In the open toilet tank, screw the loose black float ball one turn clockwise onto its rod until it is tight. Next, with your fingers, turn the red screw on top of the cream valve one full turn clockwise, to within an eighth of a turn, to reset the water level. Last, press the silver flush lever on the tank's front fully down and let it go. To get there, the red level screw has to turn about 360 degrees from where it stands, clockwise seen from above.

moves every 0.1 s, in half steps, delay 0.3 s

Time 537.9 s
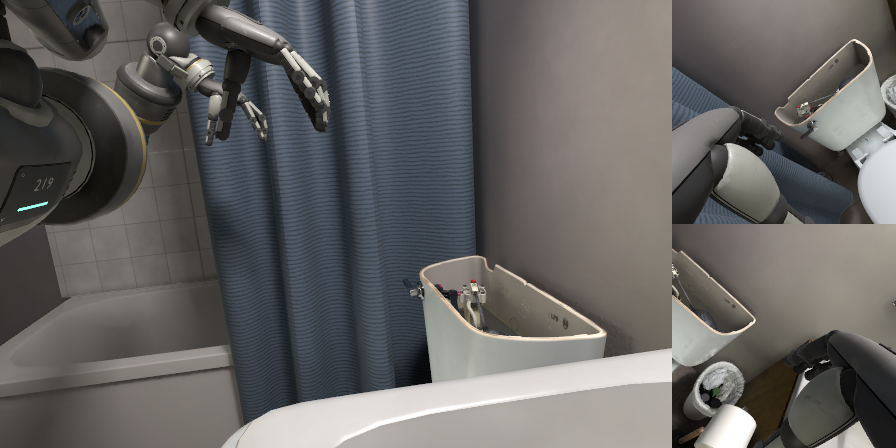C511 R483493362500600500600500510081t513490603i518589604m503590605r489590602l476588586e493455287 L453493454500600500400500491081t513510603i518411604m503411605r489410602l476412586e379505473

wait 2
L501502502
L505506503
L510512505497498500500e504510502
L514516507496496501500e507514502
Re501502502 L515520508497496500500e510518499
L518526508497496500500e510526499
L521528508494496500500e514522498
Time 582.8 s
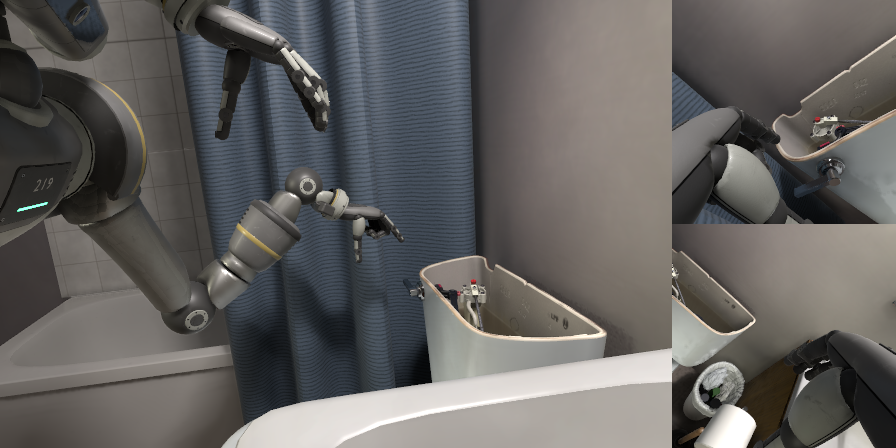C511 R484493362500600500600500510081t513490603i518589604m503590605r489590602l476588586e493455287 L517555461526597503408526470061t513510603i513411604m505463563r492467555l482468550e426566433

hold
hold
hold
hold
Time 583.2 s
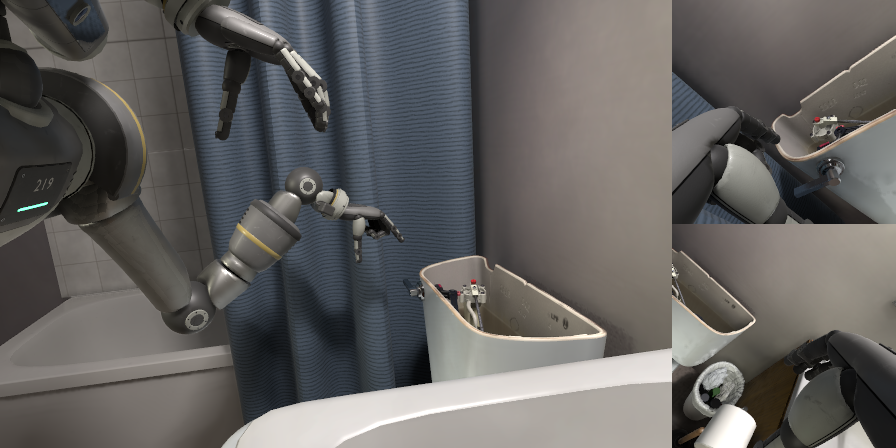C511 R483493362500600500600500510081t513490603i518589604m503590605r489590602l476588586e493455287 L517555461526597503408526470061t513510603i513411604m505463563r492467555l482468550e426566433

hold
hold
hold
hold
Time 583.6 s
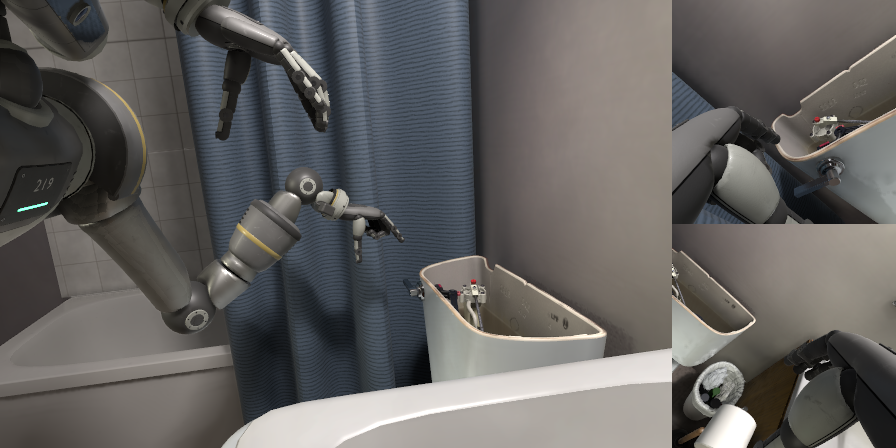C511 R483493362500600500600500510081t513490603i518589604m503590605r489590602l476588586e493455287 L517555461526597503408526470061t513510603i513411604m505463563r492467555l482468550e426566433

hold
hold
hold
hold
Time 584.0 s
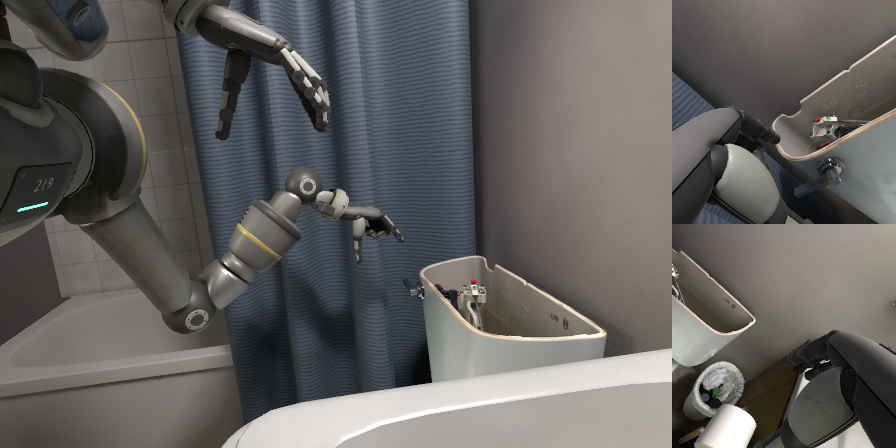C511 R483493362500600500600500510081t513490603i518589604m503590605r489590602l476588586e493455287 L517555461526597503408526470061t513510603i513411604m505463563r492467555l482468550e426566433

hold
hold
hold
hold
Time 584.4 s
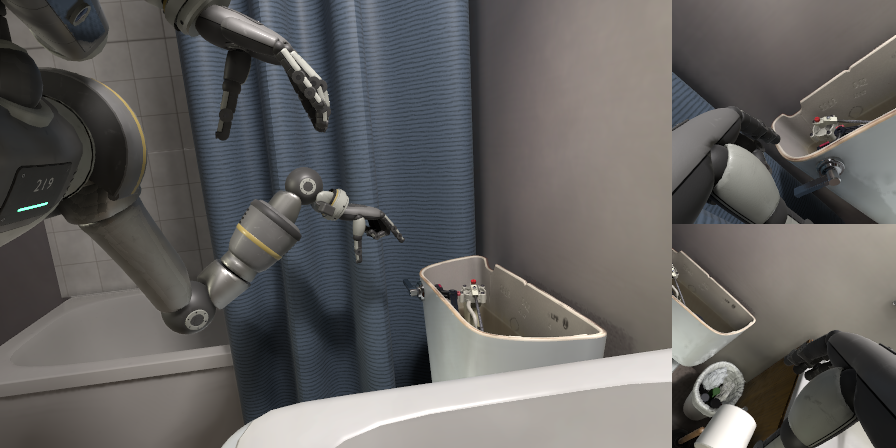C511 R483493362500600500600500510081t513490603i518589604m503590605r489590602l476588586e493455287 L517555461526597503408526470061t513510603i513411604m505463563r492467555l482468550e426566433

done
